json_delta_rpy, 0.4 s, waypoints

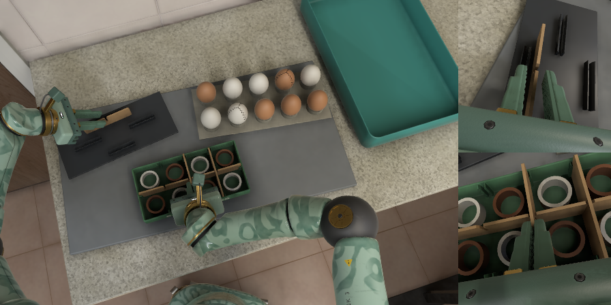R 401 138 65, 59 34 -73, 50 -87 0, 2. L 522 425 61, 47 -59 -66, -78 -63 0, 20. Base. Camera 179 -11 1044, 32 8 -94, 23 -97 0

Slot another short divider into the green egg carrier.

{"right": {"position": {"x": -0.3, "y": 0.3, "z": -11.8}, "rotation": {"roll": -0.2, "pitch": 1.2, "yaw": -0.1}, "grip": 0.00}, "left": {"position": {"x": 0.8, "y": 0.4, "z": -0.9}}, "base": {"forward": 0.0, "left": -0.2, "turn_left": 0.0}}
